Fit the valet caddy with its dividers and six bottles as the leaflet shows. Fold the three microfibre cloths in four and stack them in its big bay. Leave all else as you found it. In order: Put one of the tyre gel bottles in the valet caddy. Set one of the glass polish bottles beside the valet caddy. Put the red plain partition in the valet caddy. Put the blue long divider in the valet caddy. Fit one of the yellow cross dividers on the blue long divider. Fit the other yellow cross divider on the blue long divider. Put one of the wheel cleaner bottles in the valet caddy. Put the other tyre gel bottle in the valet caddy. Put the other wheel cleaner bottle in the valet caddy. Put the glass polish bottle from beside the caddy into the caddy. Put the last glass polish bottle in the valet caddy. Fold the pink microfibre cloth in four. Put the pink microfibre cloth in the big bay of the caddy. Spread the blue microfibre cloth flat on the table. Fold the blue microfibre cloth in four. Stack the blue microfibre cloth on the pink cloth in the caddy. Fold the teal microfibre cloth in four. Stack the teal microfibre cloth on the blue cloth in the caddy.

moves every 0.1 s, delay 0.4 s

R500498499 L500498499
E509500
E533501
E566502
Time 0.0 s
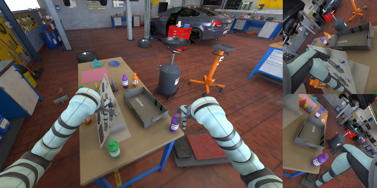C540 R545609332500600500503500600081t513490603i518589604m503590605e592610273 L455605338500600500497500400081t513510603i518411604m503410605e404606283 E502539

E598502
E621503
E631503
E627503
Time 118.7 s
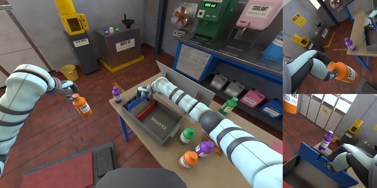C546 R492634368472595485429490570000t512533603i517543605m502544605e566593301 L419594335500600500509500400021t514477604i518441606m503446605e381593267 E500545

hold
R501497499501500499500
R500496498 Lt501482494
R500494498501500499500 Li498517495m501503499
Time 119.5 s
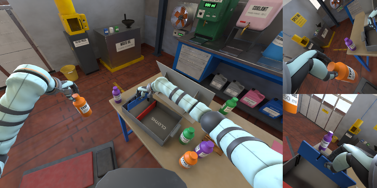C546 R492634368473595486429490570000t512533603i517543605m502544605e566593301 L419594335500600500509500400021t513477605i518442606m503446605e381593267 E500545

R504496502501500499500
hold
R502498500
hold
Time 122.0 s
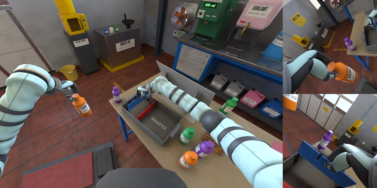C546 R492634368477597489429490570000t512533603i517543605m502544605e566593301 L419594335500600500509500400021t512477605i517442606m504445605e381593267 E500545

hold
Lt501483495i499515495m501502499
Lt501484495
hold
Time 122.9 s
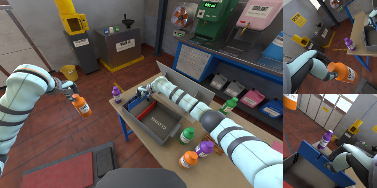C546 R493634369477597490429490570000t512533603i517543605m502544605e566593301 L419594335500600500509500400022t512478605i517442605m504445605e381593267 E500545

R500499499
R500499498501500499500
R500500498502500499500 Lt502481494i500516495
R501500498502500499500
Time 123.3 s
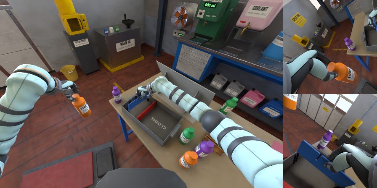C546 R493634369477597490429490570000t513533603i517543605m503543605e566593301 L419594335500600500509500400021t512477605i517442606m503445605e381593267 E500545

R501500498502500498500
R500501498 Lt502482495m500503499
R500501498501500499500
R501501498502500499500 Li499515495
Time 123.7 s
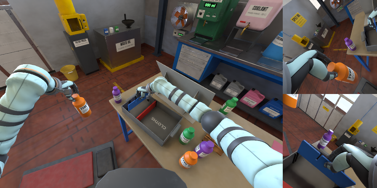C546 R492635369479597492429490569000t513533603i517543605m503543605e566593301 L419594335500600500509500400021t512477605i517442606m504445605e381593267 E500545

R501501498502500498500
Lt503483495
R500500499501500499500
hold
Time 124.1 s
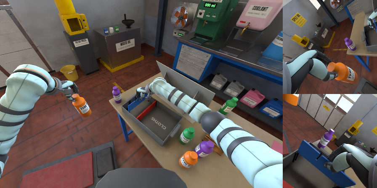C546 R492636369481598494428490569000t513533603i517543605m503543605e566593301 L419594335500600500509500400021t512478605i517442606m504445605e381593267 E500545

R501499498501500500500 Lt502482494
hold
hold
Lt502480494i499516495
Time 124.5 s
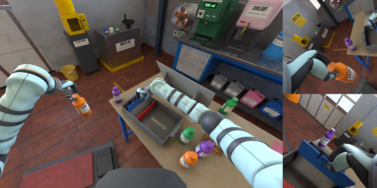C546 R492637369483598496428491569000t513533603i517543605m503543605e566594301 L419594335500600500509500400021t513478605i517442605m503446605e381593267 E500545

Lt502479493i499517494m501503498
hold
hold
R501499499 Lt502476492i500519494m501504499
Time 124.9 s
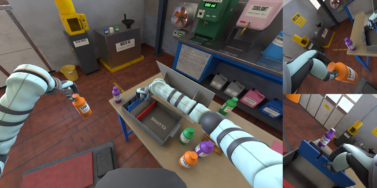C546 R492637368483598496428490569000t513533603i517543605m503543605e566594300 L419594335500600500509500400021t513478605i517442605m503446605e381593267 E500545

R501500499 Lt502474490i500520493m501505498
R501501499 Lt502473490
R501503498 Lt502474490
R502504498
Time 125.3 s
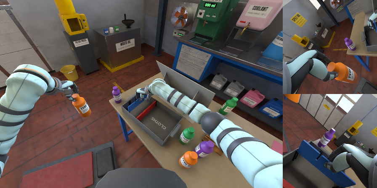C546 R492637368483598496428490569000t513533603i517543605m503543605e566594300 L419594335500600500509500400021t513478605i516442605m504445604e381593267 E500545

R502504499 Lt503476491m500505498
R501503499
R501503499i498476485m501488493
R501504499 Lt503477492i500519494
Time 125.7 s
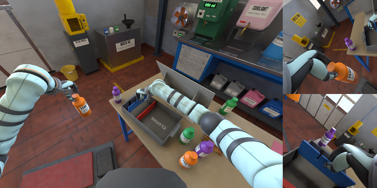C546 R492639368483598496428490569000t513533603i517543605m503543605e565594300 L419594335500600500509500400021t512477605i517442605m504445605e381593267 E500545

R501504499
R501503499
R502503498 Lt503478493i499518494m501504499
R502503498 Lt502479493
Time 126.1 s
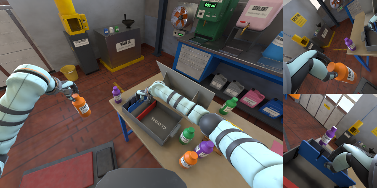C546 R492641369483598496428490569000t513533603i518543605m504543605e565595300 L419594335500600500509500400021t512477605i517442605m503445604e381593267 E500545

R501503499
R501504499 Li499517494
R501504499
R501503499
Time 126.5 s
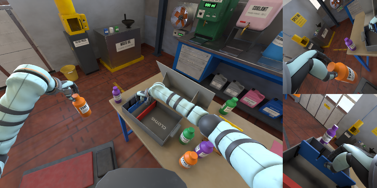C546 R492643368483598496428490569000t513533603i518543605m504543605e564596299 L419594335500600500509500400021t512477605i518442605m504445605e381593267 E500545

R501503499
R501504499
R501504499
R502503498
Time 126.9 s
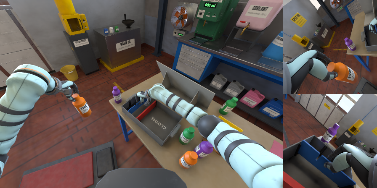C546 R492646368483598496428490569000t513533603i518543605m504543605e563597299 L419594335500600500509500400021t512477605i517442605m504445605e381593267 E500545

R502503498
R501504499
R501503499
R501501499
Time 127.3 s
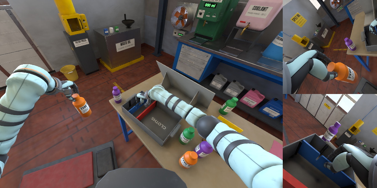C546 R492648369483598496428490569000t513533603i518543605m504543605e562597298 L419594335500600500509500400021t512477605i517442605m504445605e381593267 E500545

R501502499
hold
R501498499
hold
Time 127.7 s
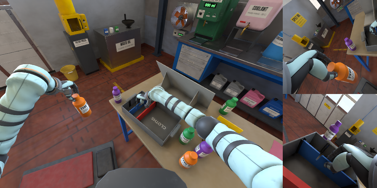C546 R492650369483598496428490569000t513533603i518543605m504543605e562598298 L419594335500600500509500400021t512477605i517442605m504445605e381593267 E500545

hold
hold
Lt503478493
hold
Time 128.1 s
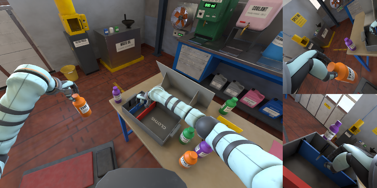C546 R492650369483598496428490569000t513533603i518543605m504543605e561598298 L419594335500600500509500400021t512477605i517442605m504445605e381593268 E500545

R501499499t505527486i498480489m500490494
Rt502511496i499492497m500496498
Rt500499500i500501500m501500500
Rt500499500i500501500m502501500
Rt500499500i500502500m500502500 Lt503479493i500517495
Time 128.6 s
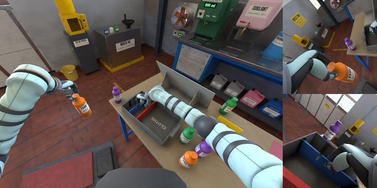C546 R492650369483598496428490569000t513533603i518543605m504543605e562598298 L419594335500600500509500400021t513477605i517442605m504445605e381593267 E500545

Rt500498500i500502500m500502500
Rt500495500i500506500m500506500 Lt502480493m500503499
Rt500490500i500510500m501511500
R501498498t500492500i500509500
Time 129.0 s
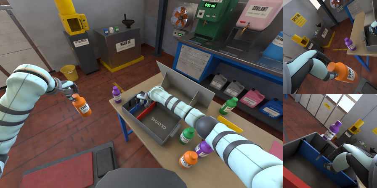C546 R492650369483598496428490569002t513531604i518545605m503545605e562598298 L419594335500600500509500400021t513477605i517442605m504445605e381593267 E500545

Rt500496501i500506500m500506500
Ri500503500
hold
hold
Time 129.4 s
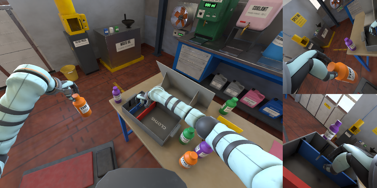C546 R492650369483598496428490569012t513526604i518550605m503551605e561598298 L419594335500600500509500400021t513477605i518442606m504445605e381593267 E500545

hold
Lt503479493i499518494m501504499
hold
hold
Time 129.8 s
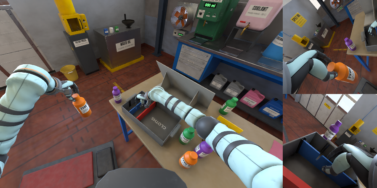C546 R492650368483598496428490569022t513522605i518556605m503556605e562598298 L419594335500600500509500400021t513477605i518442606m503445605e381593267 E500545

hold
hold
hold
R501488499i500501500m500501500
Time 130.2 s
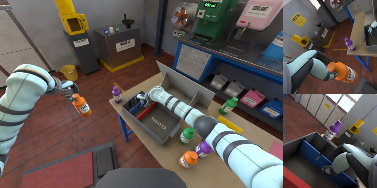C546 R492650368483598496428490569022t513522605i518556605m503556605e562598298 L419594335500600500509500400021t513477605i518442606m504445605e381593267 E500545

R501476498t500499500i500502500m500502500 Lt503480493
R503467497
R505462495500501499500t500498500
R513463489500503498500
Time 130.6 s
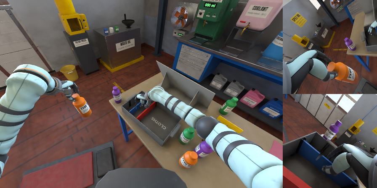C546 R492650368483598496428490569022t513522605i518556605m503556605e562598298 L419594335500600500509500400021t513477605i518442606m504445605e381593267 E500545

R521466482500506497500
R526472477500507496500
R530477474500508495500
R531480473500508495500
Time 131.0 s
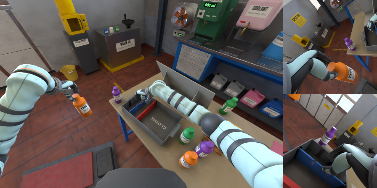C546 R493637368484599497429490570025t513521605i518558605m503558605e567595300 L419594335500600500509500400021t513477605i518442605m504445605e381593267 E500545

R531480473500508495500
R531480473499509495500
R532481473499509495500
R533484473499509495500
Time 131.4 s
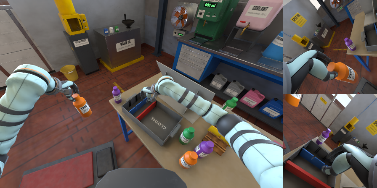C546 R504625359489599499436494577026t513520605i518558605m503558605e582592297 L419594335500600500509500400021t513477605i518442605m504445605e381593267 E500545

R535487474499511496500
R537491476499513498500
R539494477499513499500
R540495476499513499500
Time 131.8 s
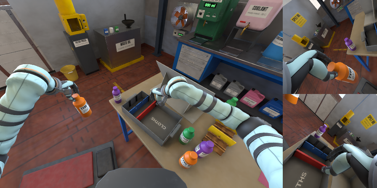C546 R517616347497600501447498585026t513520605i518558605m503558605e595589292 L419594335500600500509500400021t513477605i518442605m504445605e381593267 E500545

R539496477499514500500
R539497478499515500500
R540498478500515500500e525486467
R541498480500515500500e523485465
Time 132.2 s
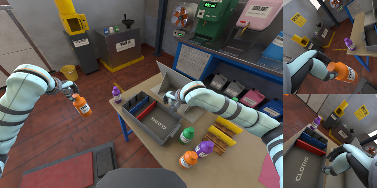C546 R533612337500600501463499593026t513520605i518558605m503558605e608584283 L419594335500600500509500400021t513477605i518442605m504445605e381593267 E500545

R542499483499515501500
R541501487500515501500
R540502489500516501500
R540502491500516502500
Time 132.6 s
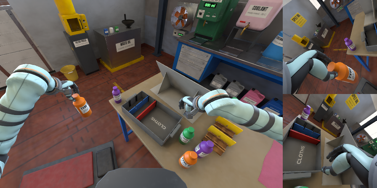C546 R553611326499600501487499599026t513520605i518558605m503558605e623576265 L419594335500600500509500400021t513477605i518442605m504445605e380593268 E500545

R540502491500516502500
R540502491500516501500
R540502491501515501500
R539502491501515502500
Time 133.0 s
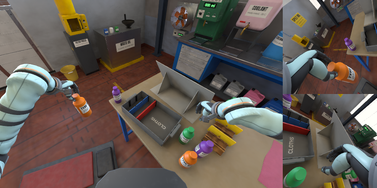C546 R568612322498600501508499600026t513520605i518558605m503558605e629568254 L419594335500600500509500400021t513477605i518442605m504445605e380593268 E500545

R537503491501516502500e499468485
R534506491501515502500e498476488
R531508491501515502500e498485491
R527511490502516502500e500498490
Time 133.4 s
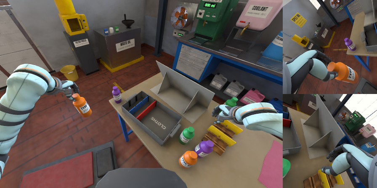C546 R586613318495600502532499595026t513520605i518558605m503558605e632553242 L419594335500600500509500400021t513477605i518442605m504445605e380593268 E500545

R524513490502516502500e502512487
R523515490502515502500e502518487
R520516491503514502500e502519487 Lt504480493
R515521493502512502500
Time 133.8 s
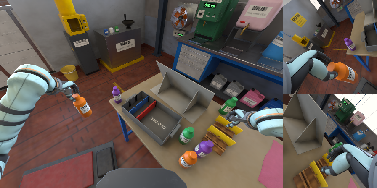C546 R603617315491599506555500583026t513520605i518558605m503558605e631542235 L419594335500600500509500400021t513477605i518442605m504445605e381593268 E500545

R510525495501508501500
R504522498501504500500
R500517499
R499508499500500500500
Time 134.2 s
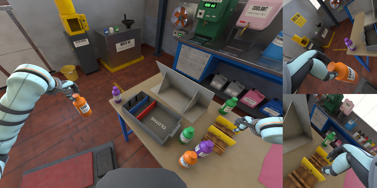C546 R612625311489599512573500569026t513520605i518558605m503558605e632551230 L419594335500600500509500400021t514477605i518442605m504445605e380593268 E500545

hold
hold
Lt501479493
hold
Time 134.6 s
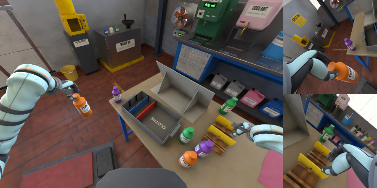C546 R614634311489599513577500564026t513520605i518558605m503558605e631561229 L419594335500600500509500400021t515477605i518442605m504446605e380593268 E500545

hold
hold
R499499499
hold
R499498499
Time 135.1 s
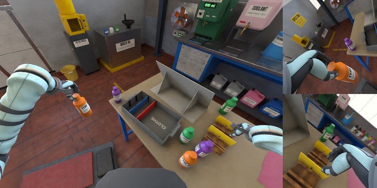C546 R614634311489599513576500565026t513520605i518558605m503558605e632561229 L419594335500600500509500400021t514477605i518442605m504446605e380593268 E500545

R499498499
hold
Lt501480493
R500499499
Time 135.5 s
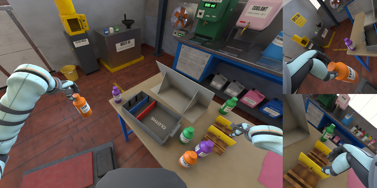C546 R614634311489599513576500565026t513520605i518558605m503558605e632561229 L419594335500600500509500400021t514477605i518442605m504445605e380593268 E500545

R499502499
R498505499t500502500
R498507499t500501500i500499500m500499500
R499509499t500502500i500498500m500498500
R499512499t500505499i500497500
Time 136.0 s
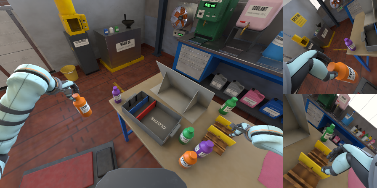C546 R614635311489599513576500565026t513520605i518558605m503558605e632562229 L419594335500600500509500400021t514477604i518442605m504445605e380593268 E500545

R499512500t500501500i500498500
R499512500
R499512499t500499500
R499511498m500499500
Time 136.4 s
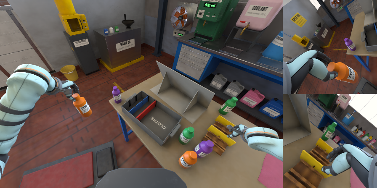C546 R613639311489599513576500565023t513522605i518557605m503557605e631566228 L419594335500600500509500400021t513477604i518442605m504445605e380593268 E500545

R499509499
R500506499
R500504498
hold
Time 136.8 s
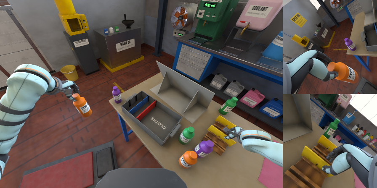C546 R613645311489599513576500565021t513523605i518556605m503556605e629573228 L419594335500600500509500400021t513477604i518442605m504445605e380593268 E500545

R500499499
hold
hold
Rt500505500i500495500m500495500
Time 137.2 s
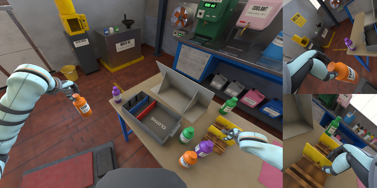C546 R613649311489599513576500565020t513523604i518556605m503556605e628576228 L419594335500600500509500400021t513477604i518442605m504445605e380593268 E500545

hold
Ri500495500m500495500
Rt500504500i500495500m500495500
Rt500504500i500495500m500495500
Rt500504500i500495500m500495500
Rt500504500i500494500m500495500
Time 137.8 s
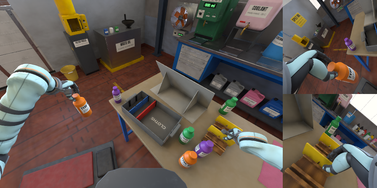C546 R613649311489599513576500565013t513527604i518552605m503552605e628576228 L419594335500600500509500400021t513477604i518442605m504445605e380593268 E500545

Rt500504500i500495500m500495500
Rt500506498i500495498m500498499
Rt502520491i499487493m501494496
Rt504532481i498480488m501490493
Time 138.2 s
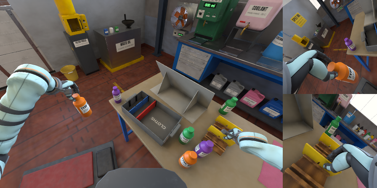C546 R613649311489599513576500565003t513531605i518546606m503546605e628576228 L419594335500600500509500400021t513477604i518442605m504445605e380593268 E500545

Rt505535479i497478487m501488493
hold
Ri497477486
hold
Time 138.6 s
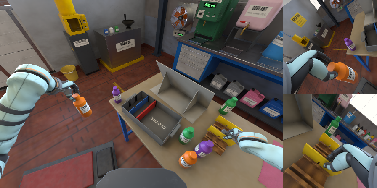C546 R613649311489599513576500565000t513532604i519544605m504544605e628576228 L419594335500600500509500400021t513477604i518442605m504445605e380593268 E500545

hold
R499495499
R499491499
R500488499500499501500
R500485498
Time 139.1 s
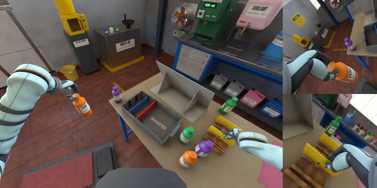C546 R613649311489599513576500565000t513533604i518543605m501544605e628576228 L419594335500600500509500400021t513477604i518442605m504445605e380593268 E500545

R500484499
R499484499e504484502
R500484499e504482503
R500484499
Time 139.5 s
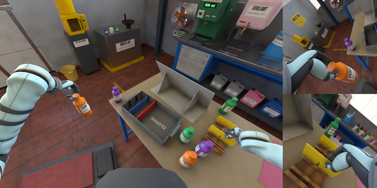C546 R613646311488598513576500565000t513533604i518543605m501544605e629574228 L419594335500600500509500400021t513477604i518442605m504445605e380593268 E500545

R499488499
R499492499
R500495499
Rm503488493
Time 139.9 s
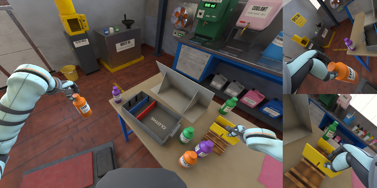C546 R613640311488598513576500565000t513533604i518543605m501543605e631567229 L419594335500600500509500400021t513477604i518442605m504445605e380593268 E500545

hold
hold
Re499507495
Re495523487
